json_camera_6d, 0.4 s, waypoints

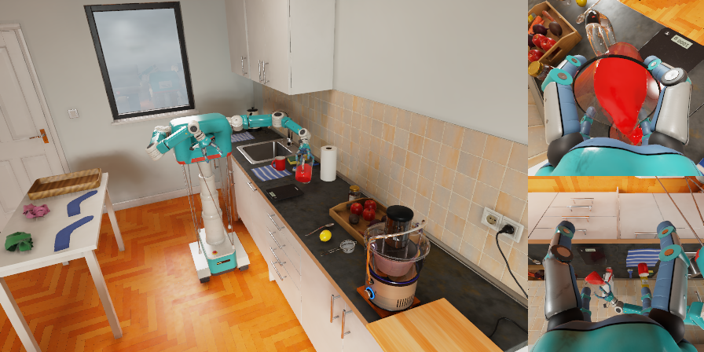R -326 -140 2066, 46 73 51, 33 -67 66, 126, tips 0 -73 123, 72 0 123, 0 72 123, -72 0 123. L 273 -98 2185, -6 90 -44, -95 -19 -25, 101, tips 0 56 124, 57 0 124, 0 -58 123, -59 0 123. Base. Camera 1046, -6 -90 -43
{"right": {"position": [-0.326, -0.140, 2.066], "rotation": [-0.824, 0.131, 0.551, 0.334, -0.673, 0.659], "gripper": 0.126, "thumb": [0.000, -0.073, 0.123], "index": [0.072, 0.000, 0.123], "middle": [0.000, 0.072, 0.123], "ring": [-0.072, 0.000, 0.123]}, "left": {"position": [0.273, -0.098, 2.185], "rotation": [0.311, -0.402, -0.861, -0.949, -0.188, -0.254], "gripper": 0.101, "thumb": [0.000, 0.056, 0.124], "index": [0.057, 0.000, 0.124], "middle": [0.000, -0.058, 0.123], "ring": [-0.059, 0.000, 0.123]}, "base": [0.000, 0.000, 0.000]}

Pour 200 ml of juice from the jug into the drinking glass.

{"right": {"position": [-0.327, -0.140, 2.066], "rotation": [-0.823, 0.136, 0.551, 0.332, -0.671, 0.663], "gripper": 0.126, "thumb": [0.000, -0.073, 0.123], "index": [0.072, 0.000, 0.123], "middle": [0.000, 0.072, 0.123], "ring": [-0.072, 0.000, 0.123]}, "left": {"position": [0.273, -0.103, 2.183], "rotation": [0.317, -0.441, -0.840, -0.946, -0.209, -0.248], "gripper": 0.086, "thumb": [-0.001, 0.031, 0.122], "index": [0.012, -0.001, 0.116], "middle": [-0.008, -0.006, 0.112], "ring": [-0.006, 0.000, 0.113]}, "base": [0.000, 0.000, 0.001]}
